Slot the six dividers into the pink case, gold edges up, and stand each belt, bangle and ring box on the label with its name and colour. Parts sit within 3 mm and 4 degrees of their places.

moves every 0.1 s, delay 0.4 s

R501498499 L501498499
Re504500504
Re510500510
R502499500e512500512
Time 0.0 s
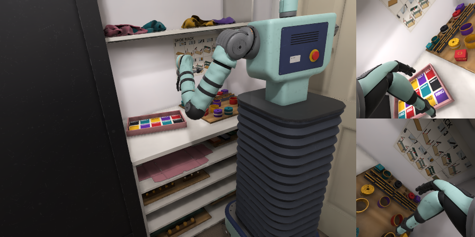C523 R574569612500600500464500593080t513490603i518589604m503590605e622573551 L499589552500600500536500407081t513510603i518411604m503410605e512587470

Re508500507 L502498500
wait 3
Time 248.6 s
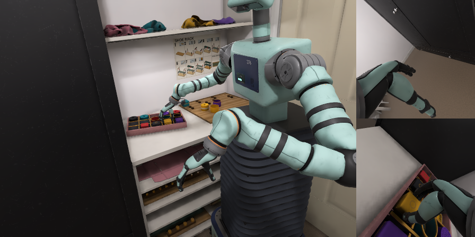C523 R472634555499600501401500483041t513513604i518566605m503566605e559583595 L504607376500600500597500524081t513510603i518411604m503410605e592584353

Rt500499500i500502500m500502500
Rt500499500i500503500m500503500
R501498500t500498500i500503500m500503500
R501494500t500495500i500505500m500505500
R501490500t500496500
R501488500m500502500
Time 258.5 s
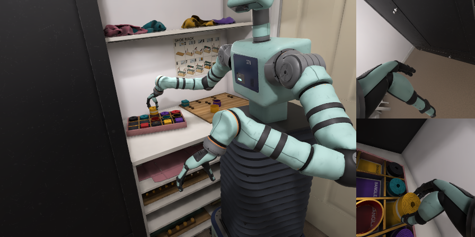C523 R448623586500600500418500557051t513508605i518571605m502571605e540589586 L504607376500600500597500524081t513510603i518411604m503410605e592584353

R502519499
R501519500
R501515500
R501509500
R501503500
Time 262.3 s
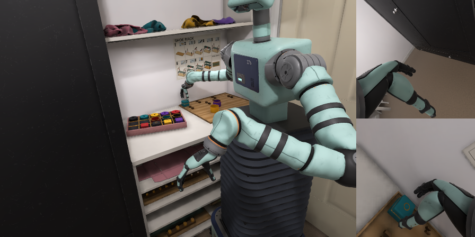C523 R502630645499600501451499587066t513500605i518579606m504577605e581580595 L504607376500600500597500524081t513510603i518411604m503410605e592584353

R499511500
R499512501t500503500
R500509500i499500500
R501505500t500509500i500495500m500497500
Rt500517499i500489500m500494499
Rt501520498i500487499m500494499
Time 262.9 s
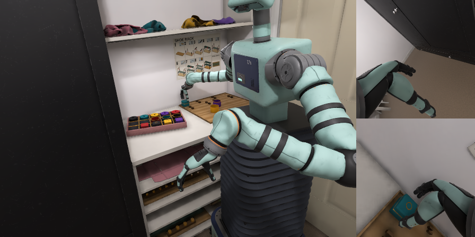C523 R501633645500600500451500587060t513502605i518575606m504575605e580582594 L504607376500600500597500524081t513510603i518411604m503410605e592584353

Rt500494500i500504500m500503500
Rt500489500i500507500
Rt499487500i500508500m500506501
Rt500494499i500503499m500503500
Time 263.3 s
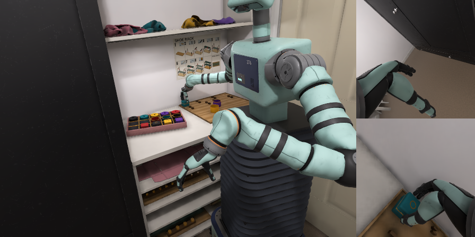C523 R501635645500600500451500587044t513513605i518569606m504570605e580582594 L504607376500600500597500524081t513510603i518411604m503410605e592584353

Rt500504500i500497500m500496500
Rt500511500i500490500m500489500
R501499500t500513500i500488500m500488500
Rt500511500i500489500m500493500
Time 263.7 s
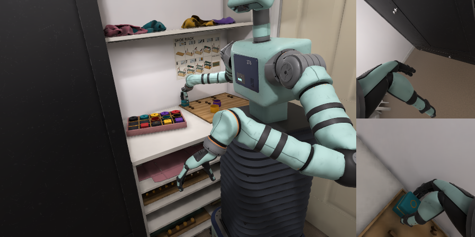C523 R501635645500600500451500587059t513503605i518576606m504574606e580582594 L504607376500600500597500524081t513510603i518411604m503410605e592584353

R501499499t500498500i500495500m500500499
Rt500504499i500498499m500497499
Rt501513498i500493498m500495498
Rt501521496i499490498m500493498
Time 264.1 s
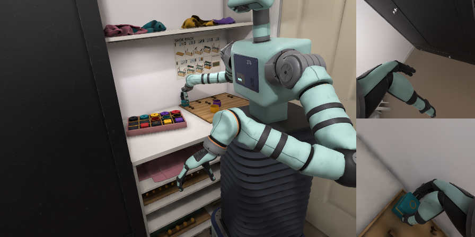C523 R501635645500600500451500587043t513511605i518566605m504566606e580582594 L504607376500600500597500524081t513510603i518411604m503410605e592584353

R500496500m500493499
R500488500t501520497i499488499m500492499
R501478499i500487498e504489506
R500467498e506483509
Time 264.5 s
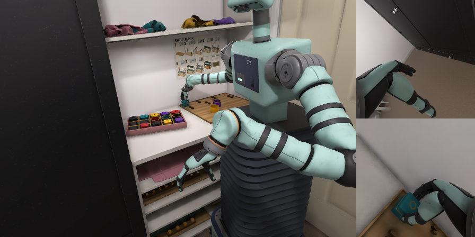C523 R501636645500600500451500587042t513511604i518565605m504565605e580582594 L504607376500600500597500524081t513510603i518411604m503410605e592584353

R496461493500498500500
R485468480500493500500
R474477469500488500500
R469488463500486500500
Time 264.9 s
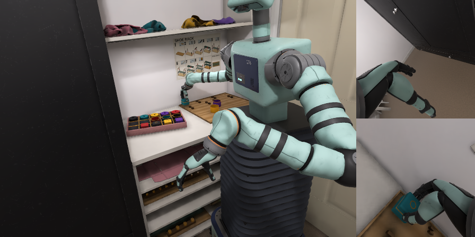C523 R501629645500600500451500587041t513512604i518565605m503565605e581578596 L504607376500600500597500524081t513510603i518411604m503410605e592584353

R468495461500485500500
R468497460499485500500
R468498460499485500500
R467498461500485501500
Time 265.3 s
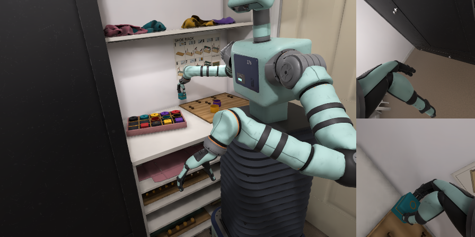C523 R493617635500600500440500580041t513511604i518565605m503565605e578575599 L504607376500600500597500524081t513510603i518411604m503410605e592584353

R467498461500485501500
R468498460499485500500
R468498460499485500500
R469498461499485501500
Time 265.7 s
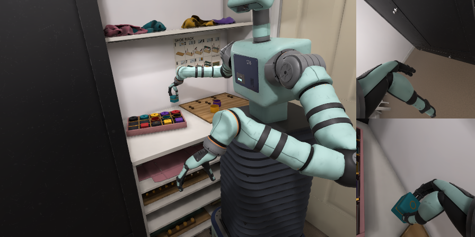C523 R478617617501600500424500565041t513511604i518565605m503565605e569576599 L504607376500600500597500524081t513510603i518411604m503410605e592584353

R469498461500485501500
R468498461500485500500
R468498461499485500500
R468498461499485501500
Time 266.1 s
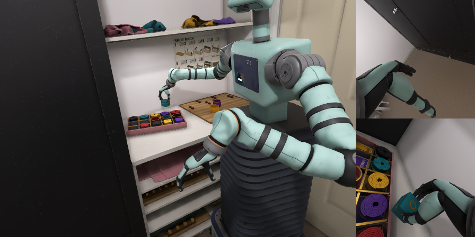C523 R463617599501600500411500545041t513511604i518565605m503565605e556577598 L504607376500600500597500524081t513510603i518411604m503410605e592584353

R468498460499485501500
R468498460499485501500
R468499460500485501500e465508477
R468500461500486501500
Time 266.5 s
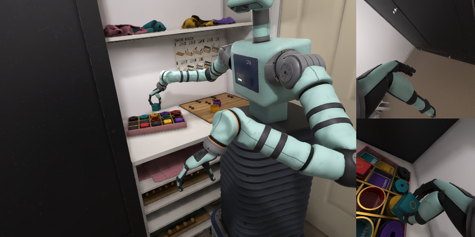C523 R449617582501600501403501524041t513511604i518565605m503565605e541579594 L504607376500600500597500524081t513510603i518411604m503410605e592584353

R469502461499487500500
R470505462499488500500
R473508466500490501500
R480509475500494501500
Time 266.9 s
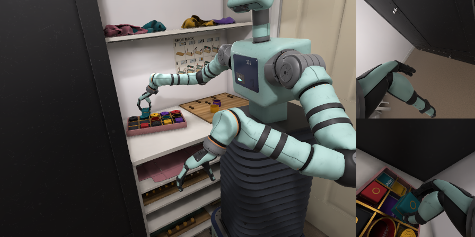C523 R434617564500600501400500501041t513511604i518565605m503565605e525581584 L504607376500600500597500524081t513510603i518411604m503410605e592584353

R489507485
R496503494
hold
hold
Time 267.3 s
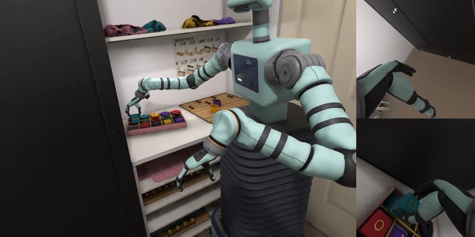C523 R421621548500600501401500484041t513511604i518565605m503565605e513582573 L504607376500600500597500524081t513510603i518411604m503410605e592584353

hold
hold
R501505500501498501500
R501512500503496501500
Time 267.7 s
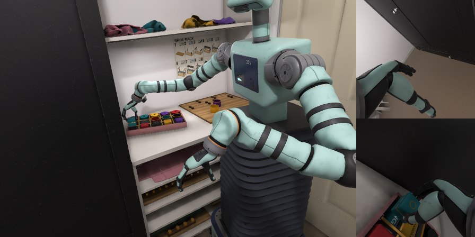C523 R419622545500600500401500483041t513511604i518565605m503565605e512583571 L504607376500600500597500524081t513510603i518411604m503410605e593584353

R501519500
R501522500
R501518500
R501511500
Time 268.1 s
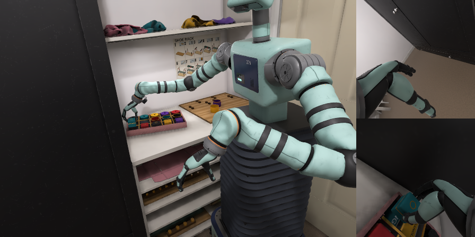C523 R419625545499600503402500480041t513511604i518565605m503565605e512583570 L504607376500600500597500524081t513510603i518411604m503410605e592584353

R501505500
hold
hold
hold
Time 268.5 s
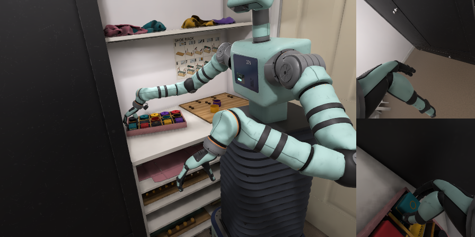C523 R419634545499600503402500480041t513511604i518565605m503565605e513586568 L504607376500600500597500524081t513510603i518411604m503410605e592584353

hold
hold
R501497500
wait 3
R501499500t500510499i500494499m500496499
